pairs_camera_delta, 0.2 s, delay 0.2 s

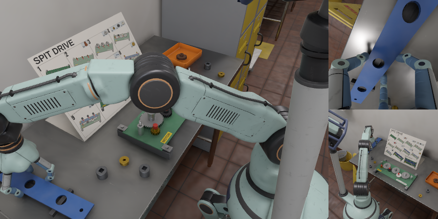R -365 194 700, 0 74 67, 42 -60 68, 66, tips 0 -44 147, 33 21 146, -33 21 146. Base. Camera 1499, 1 -75 -67

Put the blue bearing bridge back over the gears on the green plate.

position x=+7 y=-19 z=-11 rotation rx=+0.1 ry=-1.1 rz=-1.0 grip=-15 thumb thumb_x=+0 thumb_y=+11 thumb_z=-2 index index_x=-4 index_y=-8 index_z=-1 middle middle_x=+3 middle_y=-9 middle_z=-1 | base forward=+0 left=+0 turn_left=+0.0
